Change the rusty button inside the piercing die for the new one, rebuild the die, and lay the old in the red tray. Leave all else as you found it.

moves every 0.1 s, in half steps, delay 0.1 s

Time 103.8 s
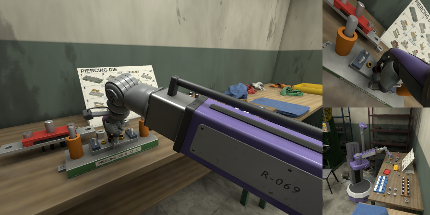C519 R459572363500600501445500584012t518526604i518570605m506536587r491532578l482532570e498528329

hold
Rt500504500i501496500
Ri501495500
Ri500498500
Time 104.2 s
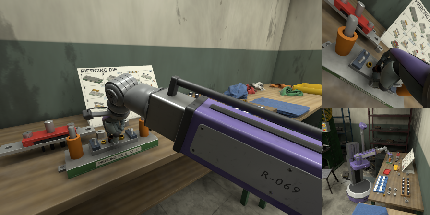C519 R459572363501600500445500584004t518531604i518564605m506536587r491532578l482532570e498528329

Ri500501500
Rt501510495i502488494m500499498r500499498l500500499
Rt503522487i505478484m500498496r500499496l501499496
Rt504528480i507472475m500498496
Rt504528480i507473476m500498496r500499496l502499496
Rt504530478i507473477m500498496r500499496l502500496
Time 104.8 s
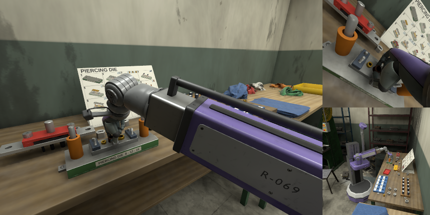C519 R459572363501600500445500584000t518532604i519561603m506534583r492531575l483531566e498528329

R502498500500500502500m500499496r500499496l501500496
Rm501499496r500499496l501499496
Rt504529476m501499496r500499496l500499496
Rm500499496r500499496
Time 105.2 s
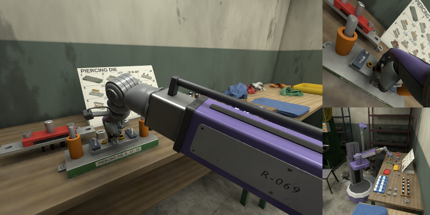C519 R459572363500600500445500584000t518533605i519562603m507533578r492529571l484531561e498528329

Rm500499496r500499496l500500498
Rm500499496r500500496l500501498
R500498500500492500500
R500498500500476500500m500500497r500500496
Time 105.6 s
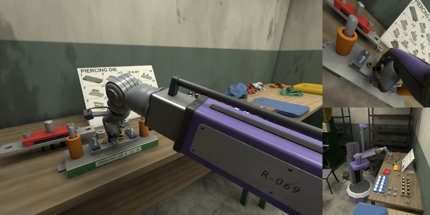C519 R459572363500600500445500583000t518534605i519562604m507532573r492529566l483531557e499528329

R500498502500464500500
R500496502500460500500
R500496502500458500500
R500496500500458502500
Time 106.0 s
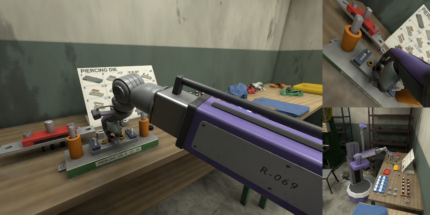C519 R459572363501600500428501569000t520533605i519562603m507532571r492528564l483531557e502527334

R500494500
R500494500500504502500
R500494498502528500500t501529474m500501499
R500494498502540500500
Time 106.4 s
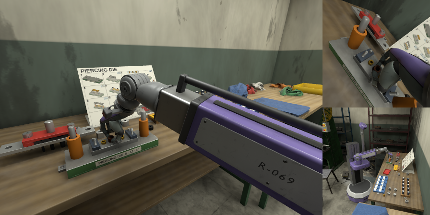C519 R459572363500600500422500562000t520533605i519561603m507532571r492528564l483531557e503527334

R500492500500540500500
R500492500500542500500
R502492500502534500500
R502494500502520500500
